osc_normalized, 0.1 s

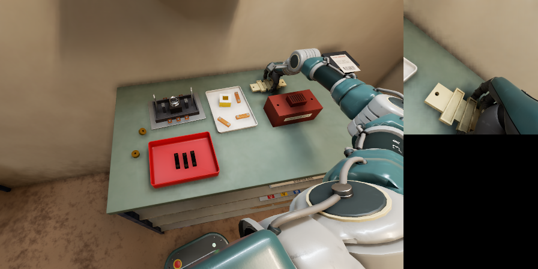R 575 -566 22, 1 1 -100, 98 -20 1, 37, tips 15 12 124, 15 83 125, 6 45 63, -10 42 56, -22 41 51. Base. Head -24 57. Camera 116 -35 605, 49 -22 -84, -41 -91 0

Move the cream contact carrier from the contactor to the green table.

[0.000, -0.006, -0.003, 0.000, 0.000, 0.000, 0.52, -0.009, -0.136, 0.032, -0.014, 0.140, 0.033, 0.000, 0.000, 0.000, 0.000, 0.000, 0.000, 0.000, 0.000, 0.000, 0.000, 0.000, 0.000, 0.000, 0.000]
